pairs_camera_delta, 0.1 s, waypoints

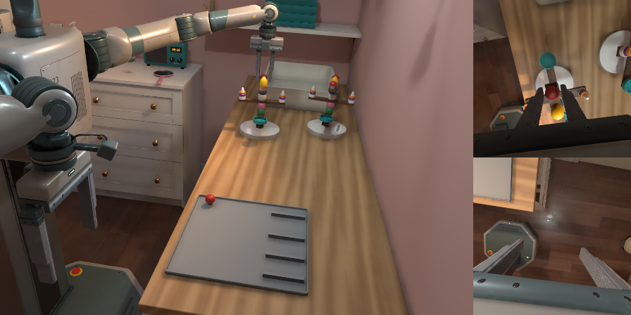R -286 153 685, -5 88 47, -16 46 -88, 128. L 112 -329 1642, -5 88 47, 99 12 -12, 39. Base. Camera 698, 5 -88 -47

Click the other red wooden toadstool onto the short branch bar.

R: position x=+0 y=+1 z=-1 rotation rx=+0.0 ry=+0.0 rz=+0.0 | L: position x=-1 y=-15 z=-16 rotation rx=+0.4 ry=+0.5 rz=+0.4 | base forward=+0 left=-1 turn_left=+0.0
